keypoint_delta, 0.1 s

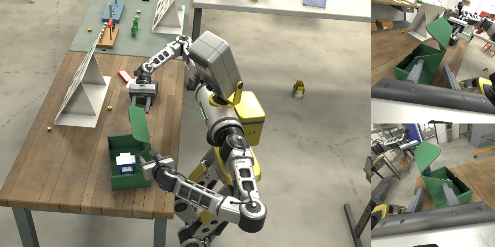R -110 1149 1427, -3 33 -94, -100 5 5, 48. L -56 1149 1153, -39 33 86, 90 -5 42, 48. Base. Camera 2199, 5 65 76, 100 -7 0

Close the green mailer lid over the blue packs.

R498508486496484493497484495 L494507512493484505494483503 B500500500
